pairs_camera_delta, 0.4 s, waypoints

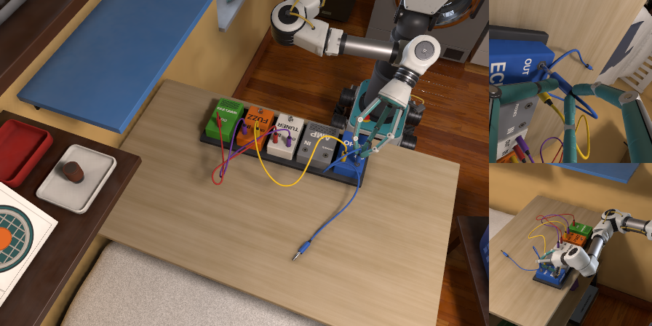R 312 -31 1119, -47 86 18, -33 1 -94, 16, tips 0 -25 200, 7 5 201, -9 4 201. Base. Camera 1842, -2 -53 -84

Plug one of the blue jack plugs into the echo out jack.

position x=+4 y=-3 z=+2 rotation rx=+3.6 ry=+3.6 rz=-2.4 grip=-15 thumb thumb_x=+0 thumb_y=+0 thumb_z=+0 index index_x=-9 index_y=-2 index_z=-3 middle middle_x=+9 middle_y=-1 middle_z=-3 | base forward=+0 left=+0 turn_left=+0.0
